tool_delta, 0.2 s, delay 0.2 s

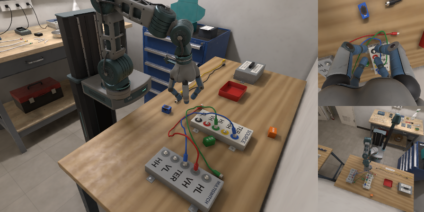R 122 443 690, 16 98 7, 98 -16 -9, 33, tips 0 -26 158, 26 0 157, 0 26 157, -26 0 157. Base. Camera 583, 1 58 81, 100 -2 0

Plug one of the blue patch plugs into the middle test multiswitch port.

R459524453495490513501t500499500i500500500m500499499r500500500 B500500500
